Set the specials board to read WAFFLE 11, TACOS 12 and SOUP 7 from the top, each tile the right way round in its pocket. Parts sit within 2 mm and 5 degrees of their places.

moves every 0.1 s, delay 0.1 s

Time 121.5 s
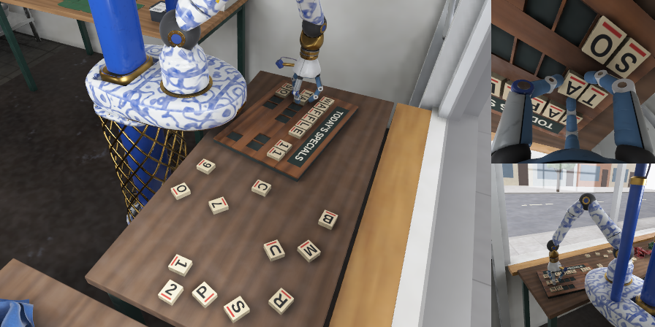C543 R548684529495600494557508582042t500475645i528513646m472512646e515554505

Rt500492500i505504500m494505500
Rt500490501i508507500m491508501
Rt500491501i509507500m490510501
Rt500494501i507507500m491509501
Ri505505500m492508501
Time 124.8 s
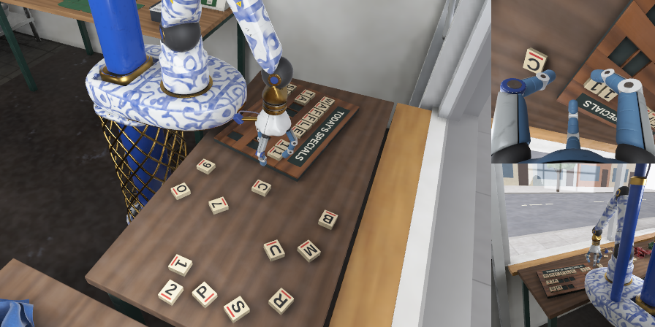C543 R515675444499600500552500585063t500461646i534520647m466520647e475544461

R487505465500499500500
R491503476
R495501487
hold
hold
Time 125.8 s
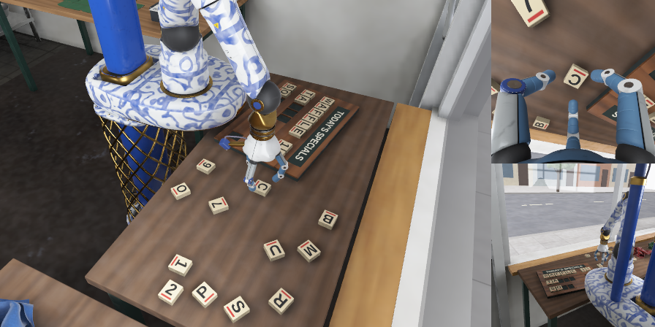C543 R508679427500600500551500586063t500461646i534520647m466520647e469549451

R501518500t500503500i497498500m502498500
R500512500t500508500i492495500m507495500
R500507500t500512500i489494500m511494500
R500503500t500502500i497498499m503498499
Rt500505499i493496498m507496498
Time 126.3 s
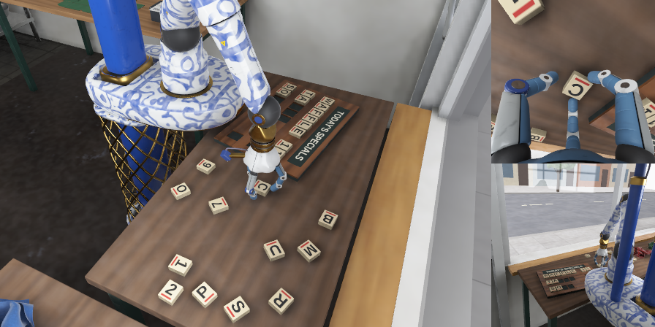C543 R509687426500600500551500586049t500468647i528516647m471516647e473554447

Ri493496497m507497497
Rt500506499i492496498m508496498
R500500500t500503499
hold
R500496500
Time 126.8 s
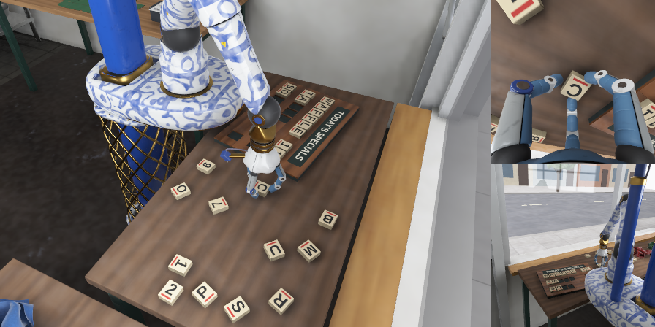C543 R509687426500600500551500586041t500474645i527513646m473513646e473554447

R500489500
R501483505
R504479512499501500500
R508477524
R513476537499501499500
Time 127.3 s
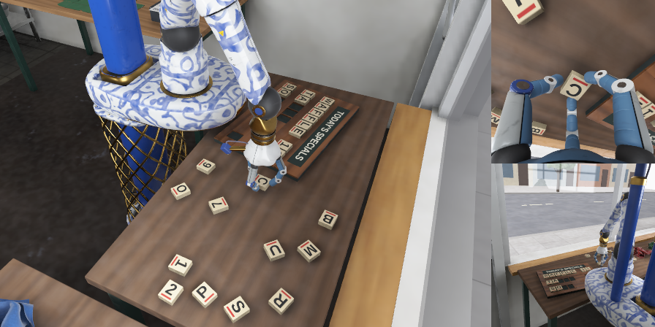C543 R510681429500600499551501586041t500474645i527513646m473513646e472550452

R517481549498501499500
R520488559498502500500
R522493563498502500500
R522495565
R522497565499501499500
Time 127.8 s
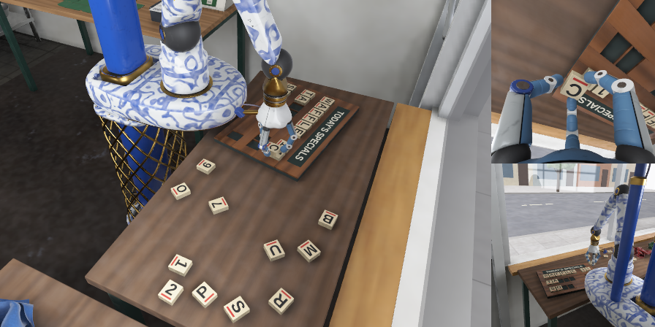C543 R519673455501600495553504585041t500474645i527513646m473513646e479540470

R522499564498502499500
R522501565498502500500
R522502565498502500500
R522504565499502500500
R522505564499502499500
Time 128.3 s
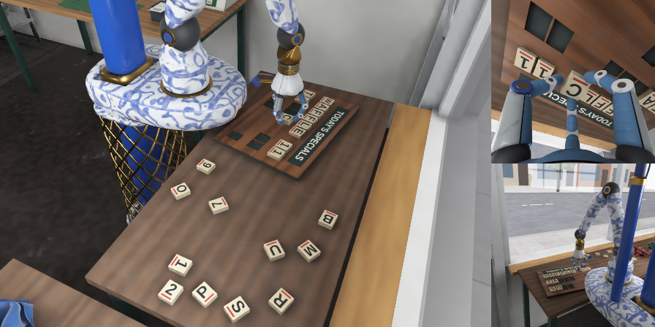C543 R531672489501600491556507583041t500474645i527513646m473513646e491539489

R520506558499501499500
R517505550499501499500e521511522
R512504536499501499500e515509515
R508503523e510507510
R504501512500500500500e505504506
